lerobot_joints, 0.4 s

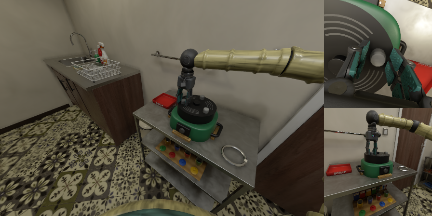R joints 120 32 74 103 114 86 -82, 698 -40 177, 0 0 -100, 52 85 0, 44. Torso joints 465. Camera 137 12 528, 79 11 -60, 14 -99 0
{"j1.pos": 119.6, "j2.pos": 31.8, "j3.pos": 74.2, "j4.pos": 102.8, "j5.pos": 114.2, "j6.pos": 85.6, "j7.pos": -82.1, "grip.pos": 39, "t1.pos": 465.3}

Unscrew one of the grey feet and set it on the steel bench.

{"j1.pos": 124.5, "j2.pos": 30.4, "j3.pos": 67.6, "j4.pos": 102.7, "j5.pos": 118.3, "j6.pos": 81.3, "j7.pos": -35.9, "grip.pos": 39, "t1.pos": 465.4}
